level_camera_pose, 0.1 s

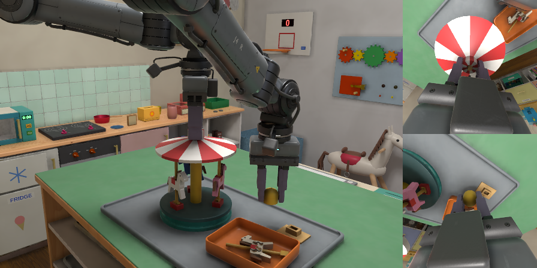R 149 315 666, 1 100 0, 99 -1 -11, 30. L -11 195 727, 0 100 0, -3 0 -100, 35. Base. Camera 398, 0 27 96, 100 -1 0
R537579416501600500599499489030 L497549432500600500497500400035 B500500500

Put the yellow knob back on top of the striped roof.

R537569416500600500596500527017 L497550432500600500496500400021
